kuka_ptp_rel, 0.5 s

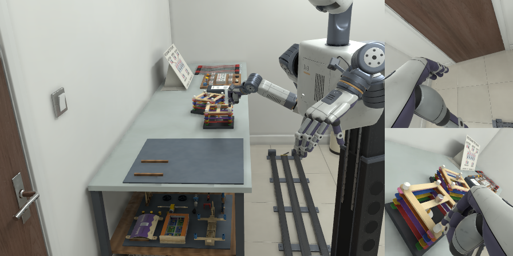R joints -36 12 63 129 5 -70 46, 169 -657 127, 14 -32 -94, 12 -94 33, 0, tips 21 44 80, 18 47 124, 6 43 74, -10 40 66, -22 38 60. L joints 66 106 -40 133 94 -73 33, 374 388 368, 0 0 -100, -100 0 0, 96, tips 15 12 123, 21 -106 124, 4 -106 125, -13 -107 122, -28 -104 102. Torso joints 747. Base. Camera 898 1110 761, -26 -89 -37, -95 30 -6

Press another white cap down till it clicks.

R: PTP_REL {A1 0.78, A2 -1.21, A3 -1.58, A4 -1.75, A5 -1.89, A6 2.45, A7 0.14}
L: PTP_REL {A1 -0.05, A2 -0.20, A3 0.17, A4 0.03, A5 -0.09, A6 -0.20, A7 0.17}
